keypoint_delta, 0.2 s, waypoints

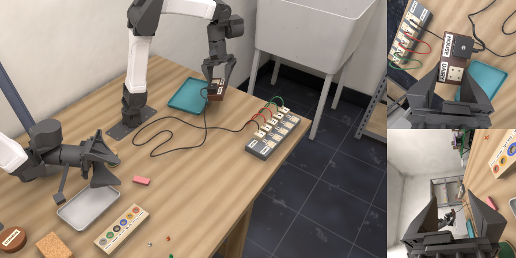R -187 655 551, 99 10 -4, -10 99 -10, 70. L 90 655 932, 14 91 -39, -94 24 23, 50. Camera 789, 1 68 74, 100 -1 0

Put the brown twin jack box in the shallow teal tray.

R500500500500504500501496501 L485505541515499501499505515
